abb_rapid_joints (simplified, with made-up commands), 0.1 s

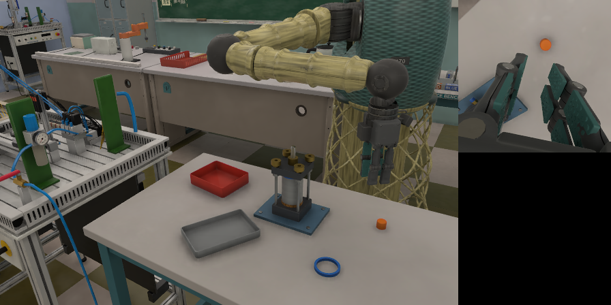R joints 86 42 91 105 -94 -89 137, 732 -128 150, 0 0 -100, 96 28 0, 30. Torso joints 673. Base. Camera 1600 -281 607, -88 -21 -43, -21 98 -5
MoveAbsJ [85.6,41.6,91.3,104.7,-93.7,-89.1,136.9], v10, fine, tool0;
g_MoveTo 30.2;
Set_torso [672.9];
Set_base [0.0,0.0,0.0];

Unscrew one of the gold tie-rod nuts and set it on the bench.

MoveAbsJ [87.9,45.9,93.2,107.1,-90.8,-92.3,136.5], v400, fine, tool0;
Set_torso [672.0];
Set_base [-0.1,0.0,0.0];
